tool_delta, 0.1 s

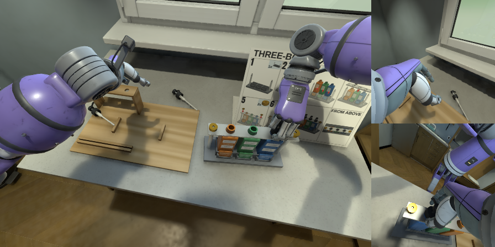R 268 407 275, 0 100 0, -33 0 -94, 38, tips 15 20 125, 23 73 126, 6 73 125, -10 40 66. L -132 328 400, 47 78 42, 67 0 -75, 26, tips 15 -18 125, 15 -75 125, 6 -43 74, -10 -40 66. Base. Head 3 54. Camera 572, 0 81 58, 100 0 0

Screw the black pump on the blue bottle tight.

R500500501500500500499t500501500i500499500m500499500r500500500 L500500500500500500501t500500500i500501500m500500500r500500500 B500500500 E500499
